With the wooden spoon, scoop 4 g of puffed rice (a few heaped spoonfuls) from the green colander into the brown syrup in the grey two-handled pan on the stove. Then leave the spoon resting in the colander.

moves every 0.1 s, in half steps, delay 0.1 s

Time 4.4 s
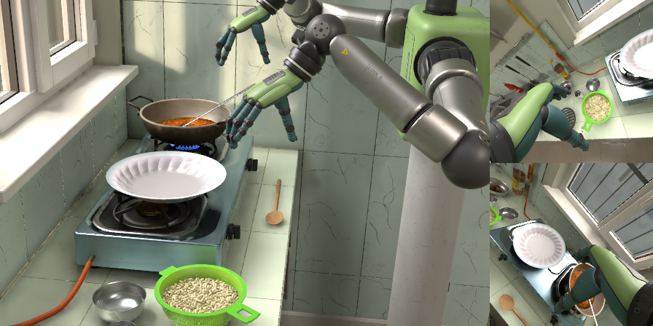C522 R502599662500600500402500479096t515488623i521606624m504606625r487607622l472604602e547584744 L510606543500600500598500521096t515512623i521394624m504394625r487393622l472396602e595600505

hold
Lm500502500
Li498500500m500519499r500511501l500502501
Li496500500m500544485r500542494l502524507
Li495500500m502555462r502564467l506554496
Lm502542456r503552448l507561468
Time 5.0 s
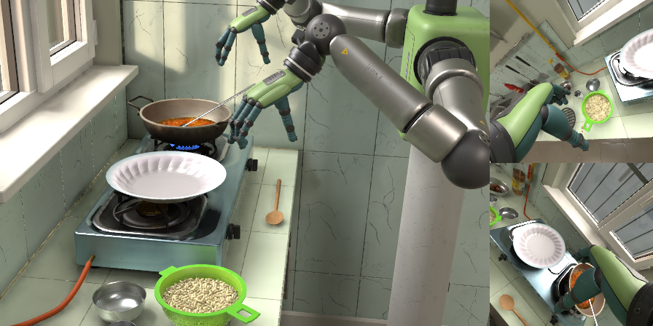C522 R502599662500600500402500479096t515488623i521606624m504606625r487607622l472604602e547584744 L510606543500600500598500521086t515512623i518395624m504427618r487422620l473410608e595600505

Li498500500m502518468r502524456l504538454
Ll502512463
Lm500501494r500500495l500500483
Lm500500496r500499495l501500494
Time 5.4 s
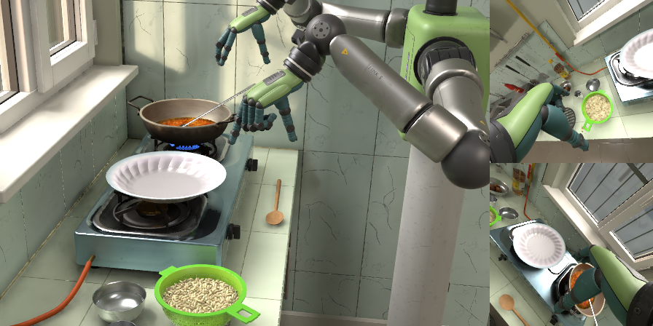C522 R502599662500600500402500479096t515488623i521606624m504606625r487607622l472604602e547584744 L510606543500600500598500521072t515512623i516395624m506456579r490461571l478461565e595600505

Lr500500498
Lr500500498e495510503
Lr500500499
Lt500499500i500501500e491516505
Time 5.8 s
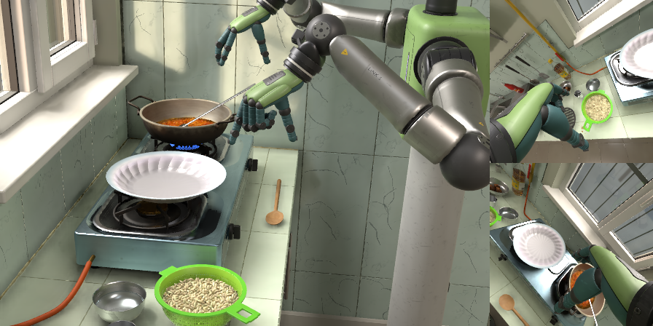C522 R502599662500600500402500479096t515488623i521606624m504606625r487607622l472604602e547584744 L510606543500600500598500521072t515512623i516395624m506456575r490460568l479461560e595601505

R500490500500500503500 L499508502t500494502i500506502
R497474500501500506500 L499520504t500489501i500511501
R498462499501500508500 L499544507t500486500i499515498
R500458500501500511500 L500564510t500488498i500512496
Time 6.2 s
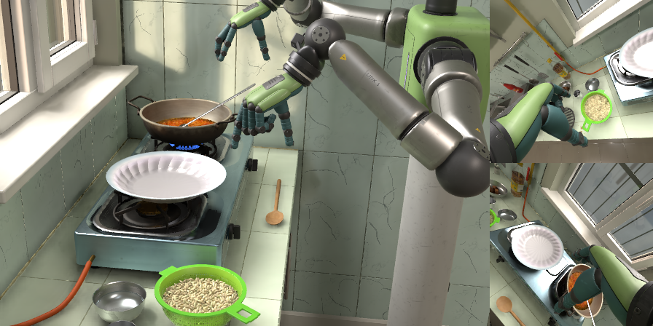C522 R501595662497600500402497479096t515488623i521606624m504606625r487607622l472604602e547582744 L510609543500600499598500521059t515504625i516404626m506456575r490460567l479461559e594604506

R500454500503500513500 L497582516502502501500t500491493i500510489
R500450500503500513500 L497594523t500490487i501511484
R501446498503500513500 L495590537500504500500t501490485i501511487
R503442500501500514500 L492580553500506500500t501490488i501510493
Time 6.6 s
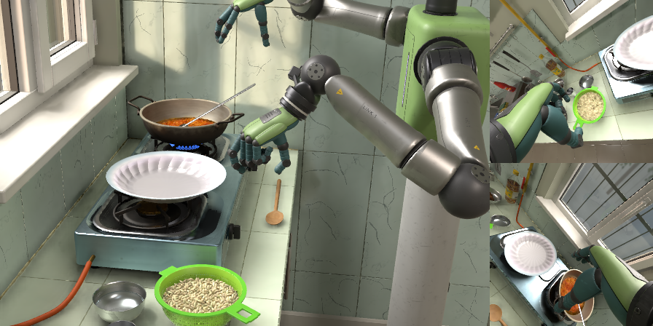C522 R501585662488599502403489479096t515488623i521606624m504606625r487607622l472604602e547577743 L509628548500600500598500520036t516489615i516421611m506456575r490460567l479461559e597616509

R506442499501500514500 L490568572500506500500t501488494i501505499
R507442501501500514500 L490556585500506500500t499495498i500503499m500500499r500500498
R507442501501500514500 L489550589500508500500t499500500i500501500r500500499e446512515
R510444500501500514500 L489548592502508501500t500499500i500503500e440562538
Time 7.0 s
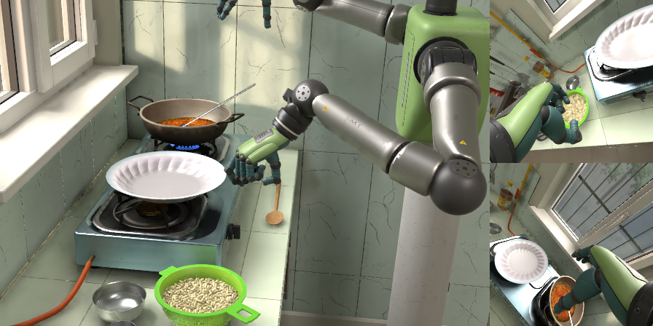C522 R502572662477597503405478478096t515488623i521606624m504606625r487607622l472604602e547570742 L507642564500600499599500515022t516479607i517428607m506456574r490460566l479461559e593614509

R511446499501500514500 L491548596503508500500t501498500
R513446497501500514500e510464498 L495546600500508500500t501497499e441570555
R513452497503500513500 L504538599500508500500t501496499i501505499e446560556
R513456497501500511500 L514532600500508500500t500501500i500501500m500500501
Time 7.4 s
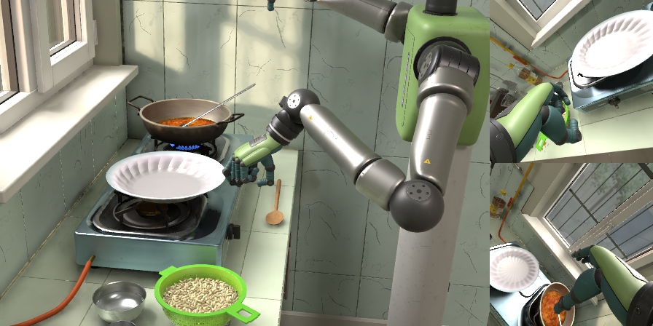C522 R504560661467594504408469478096t515488623i521606624m504606625r487607622l472604602e549563741 L506652585500600500600500509019t517477606i517430608m506456574r490460566l479461559e580628519

R513460497501500511500 L522528602500506500500t500500501i500499500
R511464499502500510500 L527524603500504500500t500500501
R508478499 L528520601500506500500t500499500
R503492500 L529520599500506500500
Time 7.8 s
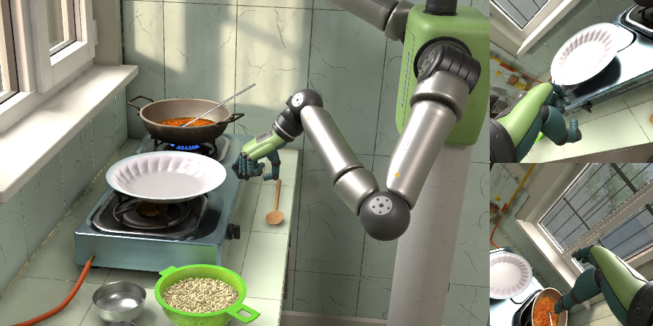C522 R506552661460592506410462478096t515488623i521606624m504606625r487607622l472604602e550557740 L510658607500600500600500505018t517476607i517430608m506456575r490460566l479461559e570642535

L530522602501504498500
L528522601501504498500e470534584
L528522601500506500500
L528520601500506500500
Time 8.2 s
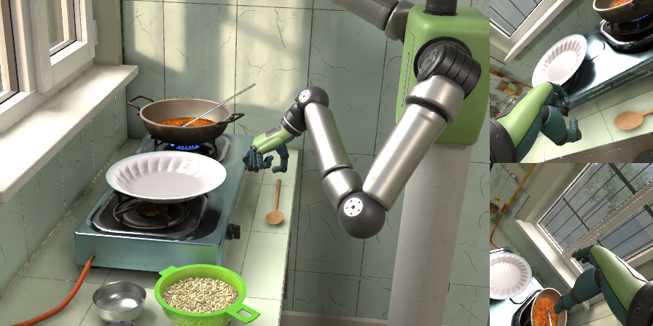C522 R507551661460592506410462478096t515488623i521606624m504606625r487607622l472604602e550557740 L517663630500600500600500501018t517476607i517430608m506456575r490460566l479461559e563651553

L530520602500504500500
L528520601500504500500
L528522601500506500500e490514585
L530522602502506501500e494510583
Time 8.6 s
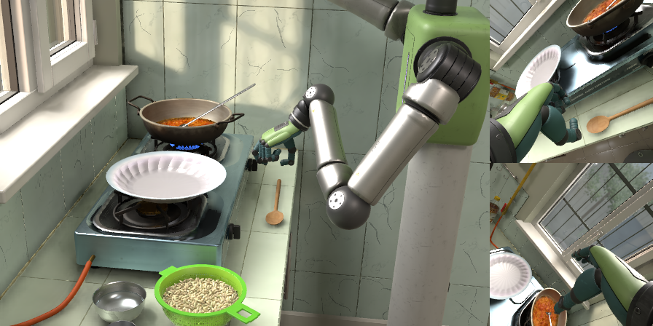C522 R507551661460592506410462478096t515488623i521606624m504606625r487607622l472604602e550557740 L523667652500600500600500498018t517476607i517430608m506456575r490460566l479461559e560657573

L530522602502504501500e500508585
L528520601501504498500e504506586
L528520598501506498500e506502583
L529522599e511500581
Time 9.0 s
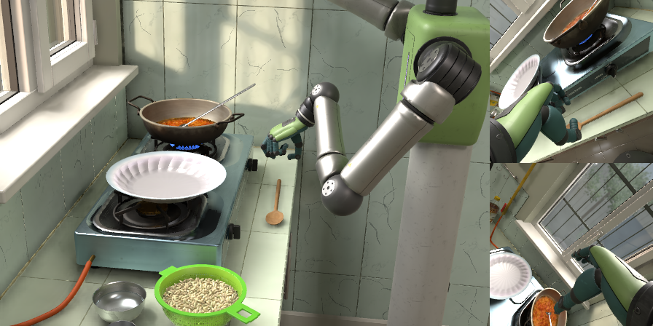C522 R507551661460592506410462478096t515488623i521606624m504606625r487607622l472604602e550557740 L530672675500600500600500494018t517476607i517430608m506456575r490460566l479461559e559659592

L523528589502504501500e499490567
L515536572500504500500e480478546
L505546548e469474521
L496556527e469474503
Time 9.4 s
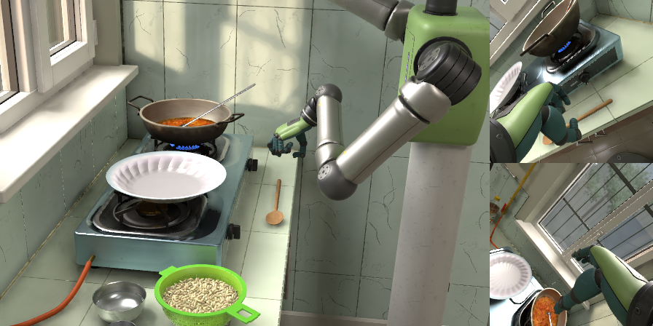C522 R507551661460592506410462478096t515488623i521606624m504606625r487607622l472604602e550557740 L534679693500600499600500491018t517476607i517430608m506456575r490460566l479461559e558656607

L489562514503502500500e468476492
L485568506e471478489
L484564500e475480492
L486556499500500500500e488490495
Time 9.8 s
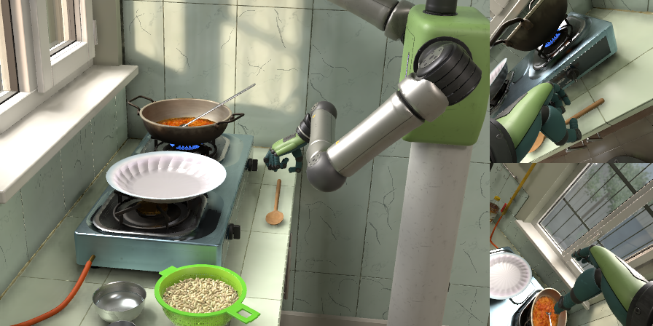C522 R507551661460592506410462478096t515488623i521606624m504606625r487607622l472604602e550557740 L531693696500600500600500490018t517476607i517430608m506456575r490460566l479461559e551651607

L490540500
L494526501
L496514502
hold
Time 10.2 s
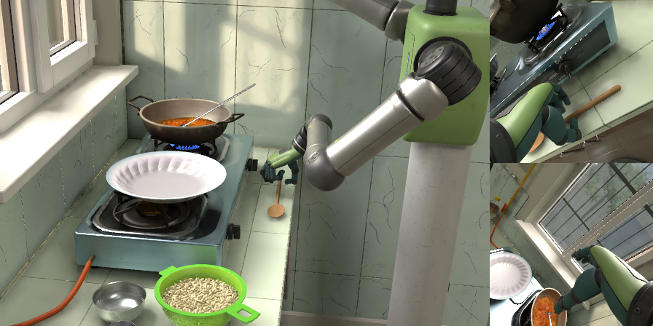C522 R507551661460592506410462478096t515488623i521606624m504606625r487607622l472604602e550557740 L529701695500600500600500490018t517476607i517430608m506456575r490460566l479461559e550650607

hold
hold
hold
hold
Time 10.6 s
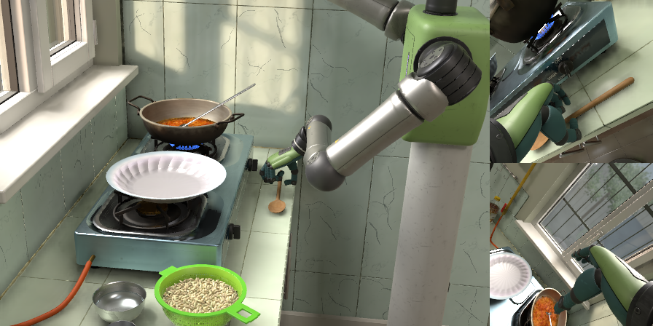C522 R507551661460592506410462478096t515488623i521606624m504606625r487607622l472604602e550557740 L529702696500600500599500490018t517476607i517430608m506456575r490460566l479461559e551650607

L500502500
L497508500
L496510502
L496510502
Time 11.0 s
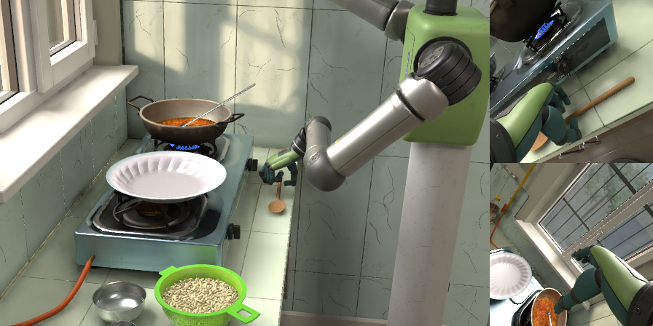C522 R507551661460592506410462478096t515488623i521606624m504606625r487607622l472604602e550557740 L529703696500600500599500490018t517476607i517430608m506456575r490460566l479461559e551650607

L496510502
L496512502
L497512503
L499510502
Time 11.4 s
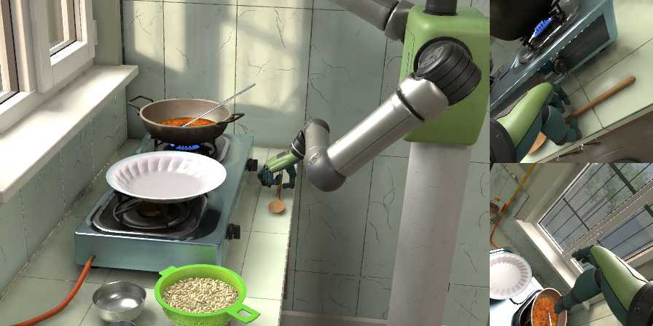C522 R507551661460592506410462478096t515488623i521606624m504606625r487607622l472604602e550557740 L528705696500600500599500490018t517476607i517430608m506456575r490460566l479461559e551651607

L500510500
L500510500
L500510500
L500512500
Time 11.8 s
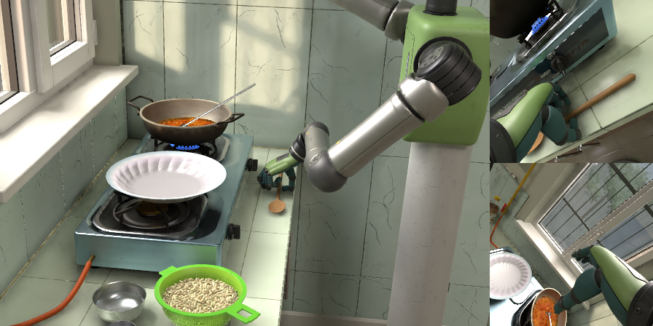C522 R507551661460592506410462478096t515488623i521606624m504606625r487607622l472604602e550557740 L528707696500600500599500490018t517476607i517430608m506456575r490460566l479461559e552651608

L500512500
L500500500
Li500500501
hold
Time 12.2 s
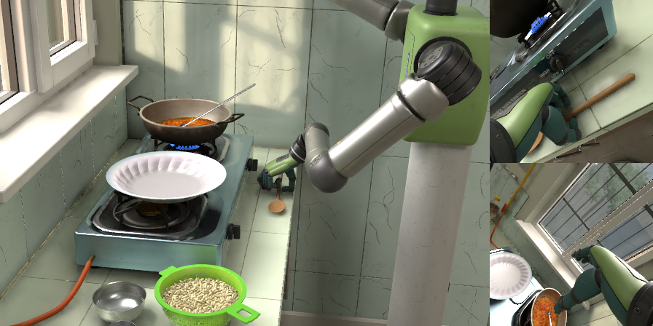C522 R507551661460592506410462478096t515488623i521606624m504606625r487607622l472604602e550557740 L528708696500600500599500490018t517476606i517430607m506456575r490460566l479461559e552652608

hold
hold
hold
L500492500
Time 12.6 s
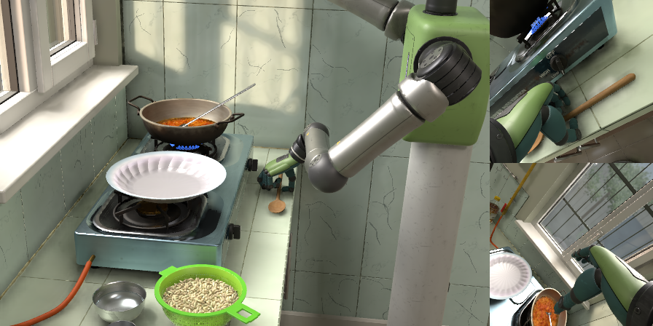C522 R507551661460592506410462478096t515488623i521606624m504606625r487607622l472604602e550557740 L528708696500600500599500490018t517476606i517431607m506456575r490460566l479461559e552652608

L501482498i499500501
L503472500
L507468501
L513474506i500500499
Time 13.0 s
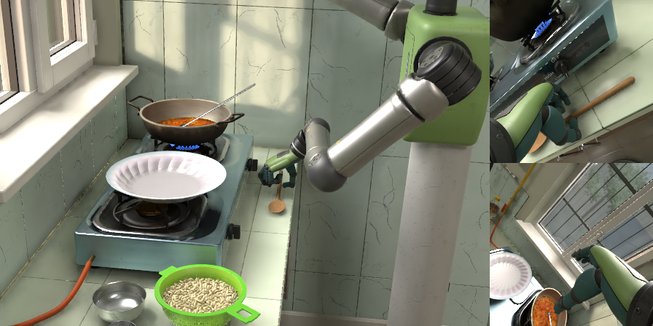C522 R507551661460592506410462478096t515488623i521606624m504606625r487607622l472604602e550557740 L528703696500600500600500490018t517476606i517430608m506456575r490460566l479461559e552651607

L523486513
L523496532
L519498547e510492547
L515500554
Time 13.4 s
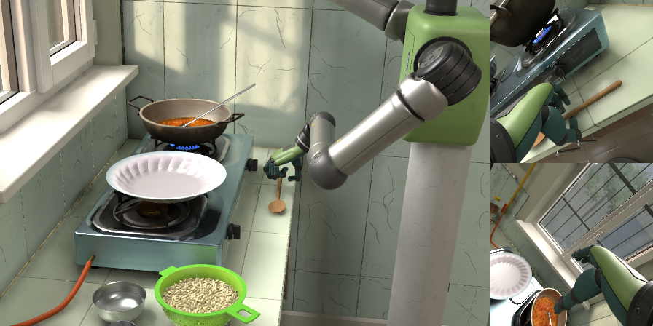C522 R507551661460592506410462478096t515488623i521606624m504606625r487607622l472604602e550557740 L532700700500600500599500490018t517476606i517430607m506456575r490460566l479461559e553651611

L509500555
L503500547
L493500533
L486500520
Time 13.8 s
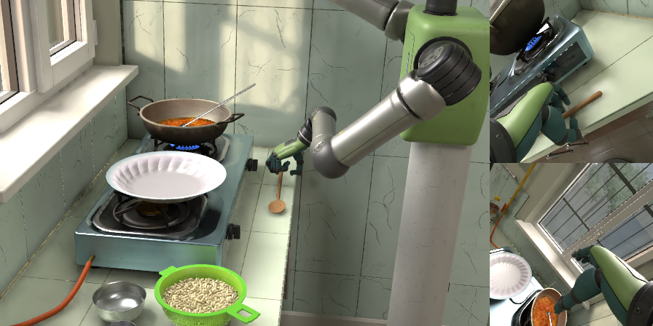C522 R507551661460592506410462478096t515488623i521606624m504606625r487607622l472604602e550557740 L534701712500600500600500490018t517476606i517430607m506456575r490460566l479461559e556649622

L486500507
L492498501
hold
hold
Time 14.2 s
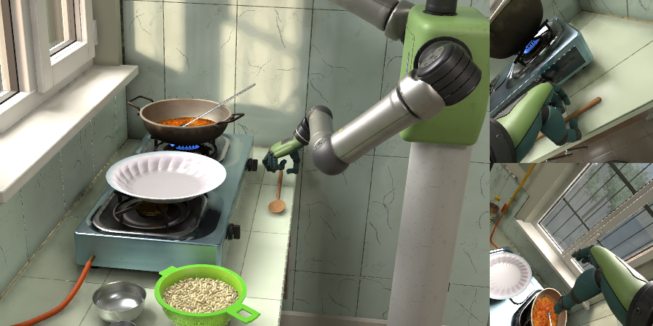C522 R507551661460592506410462478096t515488623i521606624m504606625r487607622l472604602e550557740 L532700713500600500600500490018t517476606i517430607m506456575r490460566l479461559e556648625

hold
L499504502
L496508502
L496510502
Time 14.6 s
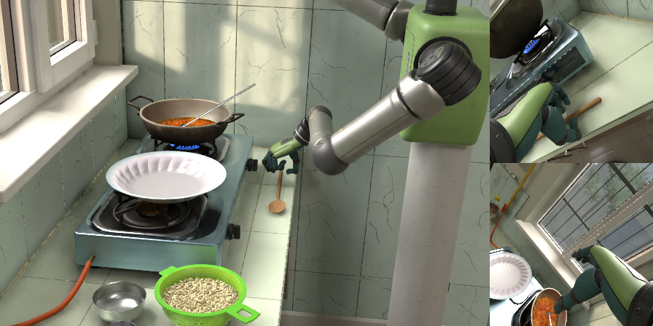C522 R507551661460592506410462478096t515488623i521606624m504606625r487607622l472604602e550557740 L532701714500600500599500490018t517476606i517430607m506456575r490460566l479461559e556648625

L496510499e492492501
L496510499e489488501
L494510501
L496510502
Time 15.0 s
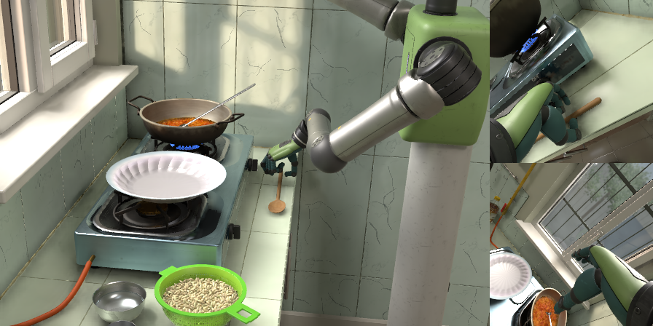C522 R507551661460592506410462478096t515488623i521606624m504606625r487607622l472604602e550557740 L530703714500600500599500490018t517476606i517430607m506456575r490460566l479461559e555647625

L497510500
L498510499
L500510500
L500510500e493494502
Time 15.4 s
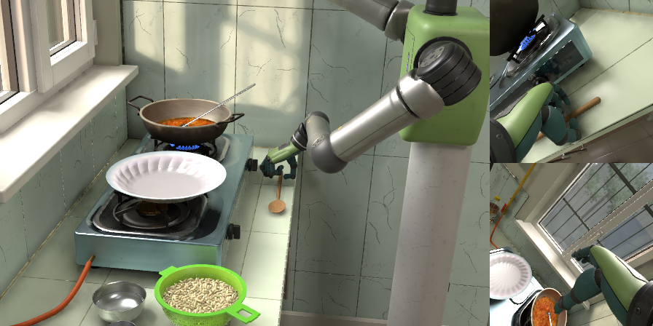C522 R507551661460592506410462478096t515488623i521606624m504606625r487607622l472604602e550557740 L530705714500600500599500490018t517476606i517430607m506456575r490460566l479461559e555647625

L500510500e493492502
L500512500498500499500e499498502
L501512498e499498502
L500510500e494494501
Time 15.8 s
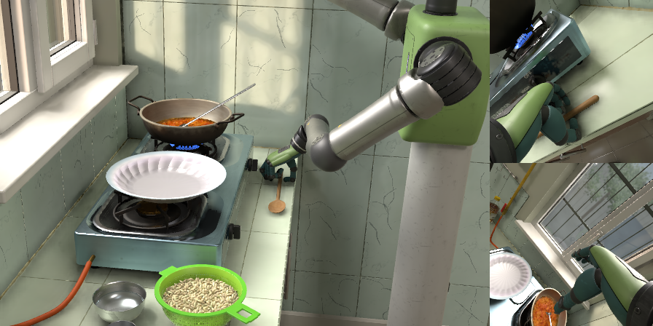C522 R507551661460592506410462478096t515488623i521606624m504606625r487607622l472604602e550557740 L530708714500600500599500490018t517476606i517430607m506456575r490460566l479461559e555646626

L500500500i500500501e503502500
hold
Li500500501
Li500500501
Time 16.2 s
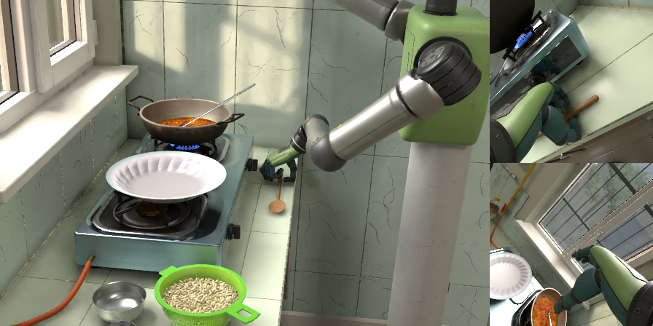C522 R507551661460592506410462478096t515488623i521606624m504606625r487607622l472604602e550557740 L530708714500600500599500490018t517476606i517430607m506456575r490460566l479461559e555646626

hold
hold
Lt501496500i500504501
Lt501495500
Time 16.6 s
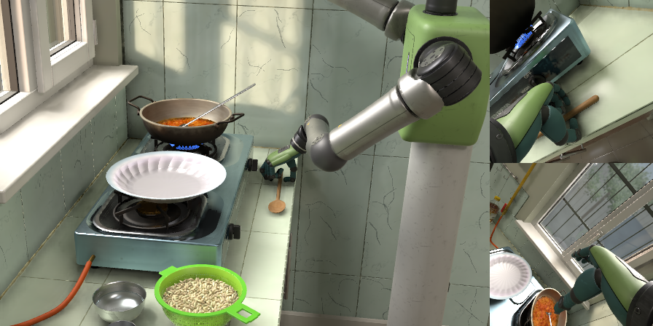C522 R507551661460592506410462478096t515488623i521606624m504606625r487607622l472604602e550557740 L530707714500600500599500490018t517476606i517431607m506456575r490460566l479461559e555646626

Li501505500
Li501505500
Li501505500
Lt500498500i500505500
